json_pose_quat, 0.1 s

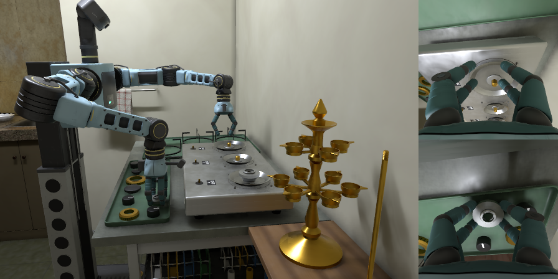R 326 -355 887, -1 0 -100, -4 -100 0, 37, tips 19 -26 130, 19 26 131, -19 26 131, -19 -26 131. L 578 63 992, -1 -19 -98, 100 -4 0, 40, tips 19 28 131, 19 -28 131, -19 -28 131, -19 28 131. Base. Camera 450 -1253 1302, 5 97 -25, 100 -5 -2
{"right": {"position": [0.326, -0.355, 0.887], "rotation": [0.001, -1.000, 0.019, 0.004], "gripper": 0.037, "thumb": [0.019, -0.026, 0.130], "index": [0.019, 0.026, 0.131], "middle": [-0.019, 0.026, 0.131], "ring": [-0.019, -0.026, 0.131]}, "left": {"position": [0.578, 0.063, 0.992], "rotation": [0.068, 0.718, 0.689, -0.070], "gripper": 0.040, "thumb": [0.019, 0.028, 0.131], "index": [0.019, -0.028, 0.131], "middle": [-0.019, -0.028, 0.131], "ring": [-0.019, 0.028, 0.131]}, "base": [0.000, 0.000, 0.000]}

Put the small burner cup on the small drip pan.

{"right": {"position": [0.326, -0.355, 0.894], "gripper": 0.021, "thumb": [0.019, -0.021, 0.130], "index": [0.019, 0.019, 0.129], "middle": [-0.019, 0.018, 0.129], "ring": [-0.019, -0.018, 0.129]}, "left": {"gripper": 0.041, "index": [0.019, -0.029, 0.131], "middle": [-0.019, -0.029, 0.131]}}
